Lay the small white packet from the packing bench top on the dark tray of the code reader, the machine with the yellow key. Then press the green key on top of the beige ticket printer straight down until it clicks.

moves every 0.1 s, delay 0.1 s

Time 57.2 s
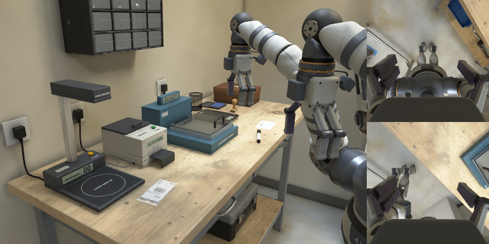C519 R545561482500600500480500598120e582537436 L565561392500600500480500598120e600535344

hold
R499501500
R497504501500499498500
R492509501501497495500e494502504
R487516502502494491500e491503506
R482522502503492489500e487505508
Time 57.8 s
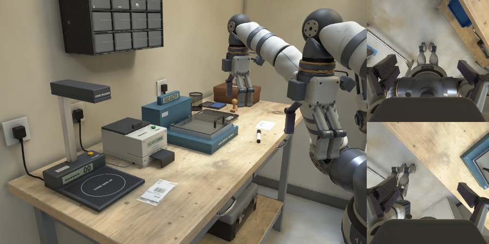C519 R543563482505600501477500597120e579537437 L565561392500600500480500598120e600535344

R477527502503489487500e484507510
R472533500503487486500e481509512
R469537499503484487500e480511513
R465542496503481488500e478514513
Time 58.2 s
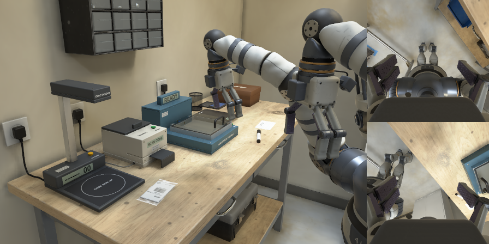C519 R535573482521598506464502593120e574540441 L565560392499600500480500598120e600535344

R463544492502479490500e478515514
R461545487501478493500e478515515
R459546483499478496500e479518516
R458544479497479500500e480519516
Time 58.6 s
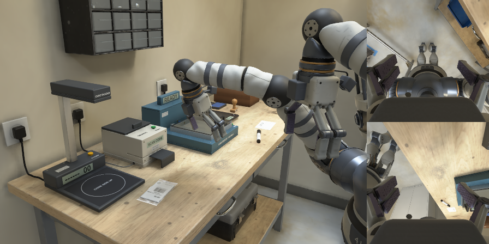C519 R520591479533593518440507579120e564546447 L565561392499600500480500598120e600535344

R459541475494480503500e482519516
R461535473493482506500e485517516
R462528473491484509500e488515516
R464522474490487511500e489514515
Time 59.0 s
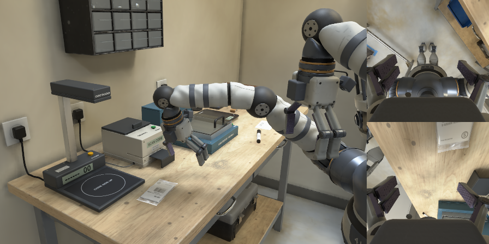C519 R503608470527594521420510559120e555555453 L565560392500600500480500598120e600535344

R467517476489491511500e490515514
R470511480489494511500e493513514
R474506484490496511500e494509513
R479504488492497509500e497507509
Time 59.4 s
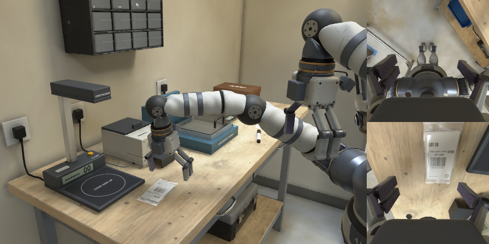C519 R490615460511599510411506546120e551562459 L565561392500600500480500598120e600535344

R483501492493499508500e497504508
R488500495495500505500e499505507
R493500498497500503500
hold
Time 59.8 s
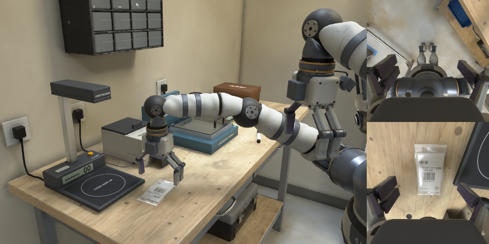C519 R483616456501600501410501543120e549565462 L565561392500600500480500598120e600535344

hold
hold
R500500500500500501468
R499502500
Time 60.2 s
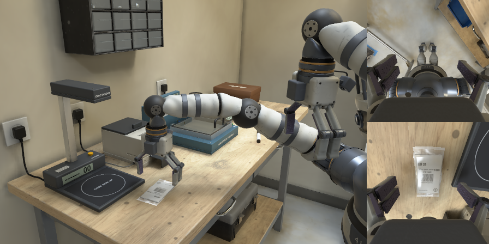C519 R482616456500600500410500543120e549565462 L565561392500600500480500598120e600535344

R499505500
R499506500
R499506500
R500506500
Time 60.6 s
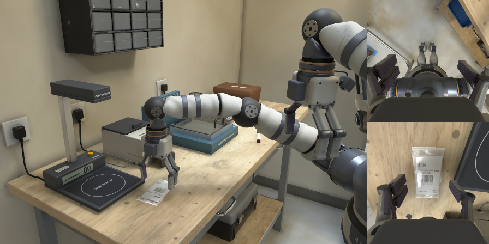C519 R482618456500600500410500543088e549566463 L565561392500600500480500598120e600535344

R500506500
R500506500
R500506500
R500506500
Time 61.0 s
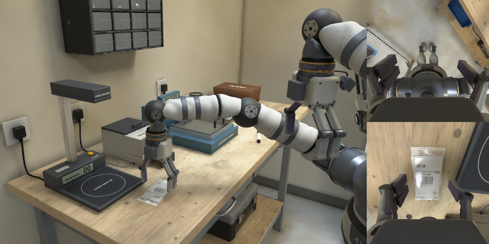C519 R482620456500600500410500543088e549566463 L565561392500600500480500598120e600535344

R500505500
R500506500
R500506500
R500506500
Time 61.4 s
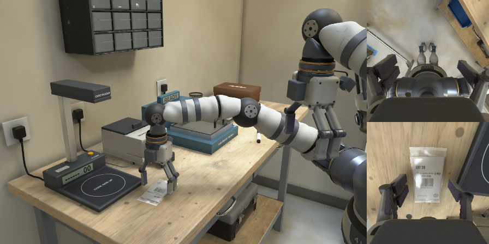C519 R482623456500600500410500543088e549566464 L565561392500600500480500598120e600535344

R500506500
R500506500
R500506500
R500506500
